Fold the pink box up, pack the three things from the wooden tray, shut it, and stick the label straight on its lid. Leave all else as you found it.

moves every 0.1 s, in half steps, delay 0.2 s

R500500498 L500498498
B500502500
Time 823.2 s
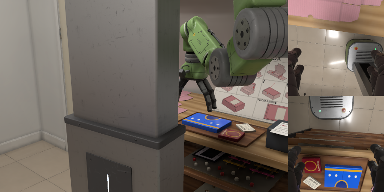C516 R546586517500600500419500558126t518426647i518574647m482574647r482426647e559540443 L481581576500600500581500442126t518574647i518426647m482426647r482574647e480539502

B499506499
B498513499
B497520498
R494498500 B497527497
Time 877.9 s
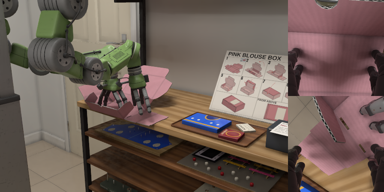C516 R502610582516599499479504598126t518426647i518574646m482574646r482426647e454556515 L466620609500600501423500563126t518575646i518425646m482425646r482574647e396558576

R553500461502506508500 Lr500494501
R530504491504516519500 Lm500505502
R515504513505522525500 Li500508503
R510504517505522528500 Lm500505502r500495502
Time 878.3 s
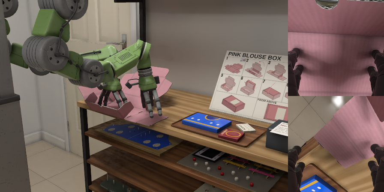C516 R513610572512599500482502598126t518426647i518574646m482574646r482426647e457555514 L466619608501600501423500563126t518575647i518425646m482426646r482574646e396558576

R510504517507522529500 Lt500489503
R509504516507524529500 Li500509503
R509504516507524529500
R509504516509524530500
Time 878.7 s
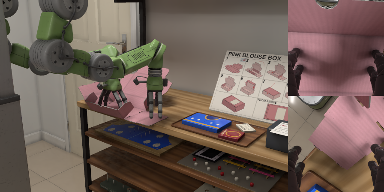C516 R515610575492600504498496600126t518426647i518574646m482574646r482426647e466551520 L466619608500600501423500563126t519575646i518425646m482426646r482573646e396558576

R511504515509524530500 Lt499489503r500496502
R510504514507524529500
R509504516507522529500 Lt499488504i500509504
R509506516507522529500 Lm500505502r500496502
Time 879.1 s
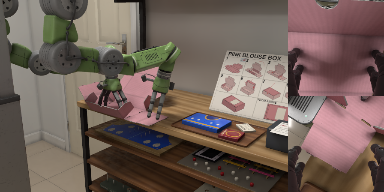C516 R516611578472595512517493598126t518426647i518574646m482574646r482426647e475547523 L467619608501600501423500563126t519575646i518425646m482426646r482573646e396558576

R509506516507524529500 Li500510504
R508506513507524529500
R508506513507524529500
R509506516508524527500
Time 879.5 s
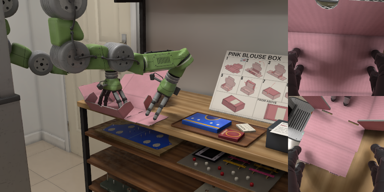C516 R517612582456587522535494593126t518426647i518574646m482574646r482426647e483544525 L467619608501600501423500563126t518574646i518425647m482426647r482573647e396558576

R509506516508524527500
R507504515507524529500 Lm500505502
R505502511505518521500
R504502505503508509500 Lr500497501
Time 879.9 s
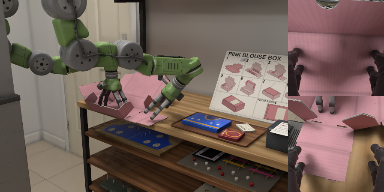C516 R518613585444575535551498586126t518426647i518574646m482574646r482426647e491543526 L467619608501600501423500563126t518574646i518425647m482426647r482574647e396558576

Li500510503
Lt500488504
hold
hold
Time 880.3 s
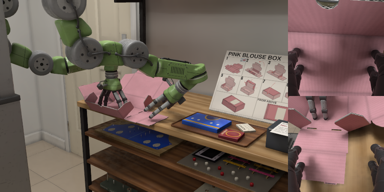C516 R519613586441570540556500583126t518426647i518574646m482574646r482426647e493543526 L467619608501600501423500563126t518574646i518426646m482426647r482574647e396558576

hold
R496500502
hold
Li500511504
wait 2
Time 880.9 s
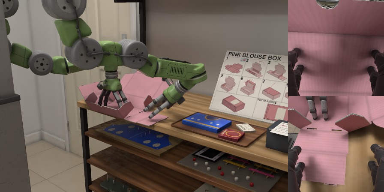C516 R519613586441570540556500583126t518426647i518574646m482574646r482426647e493543526 L467619608501600501423500563126t519574646i518426646m482426647r482574647e396558576

Rt500500499
Rt500495497i500506498m500505498r500494498
Rt500485491i500515492m500515492r500484492
Rt500478485i500523486m500523486r500477486 Lm500504502
Rt500479484i500522485m500523485r500478485
Rm500515489r500486489
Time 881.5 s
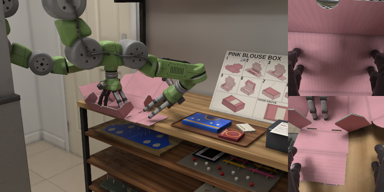C516 R519613586441570540556500583126t518411638i518588640m482587640r482412640e493543526 L467619608501600501423500563126t519574646i518426646m482426647r482574647e396558576

Ri500507494
Lr500498501
hold
R493504507500498500500
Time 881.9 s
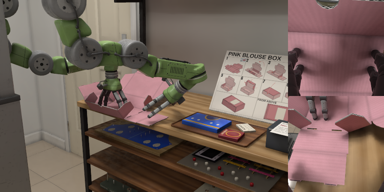C516 R519613586441570540556500583126t518399627i518602629m482602629r482398629e493543526 L467619608501600501423500563126t519574646i518426646m482426647r482574647e396558576

R471518528500492500500 Lt499489504m500504501
R450528548501488503500
R443522555502488504500
R446508550504490508500
R449500535507492512500
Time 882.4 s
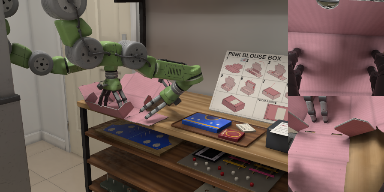C516 R512616593437569537551501586126t518399627i518602629m482602629r482398629e491544531 L467619608501600501423500563126t518575647i518426647m482426647r482574647e396558576

R452496521510494517500
R457498492513496523500
R464498471515498527500
R468500459518498527500
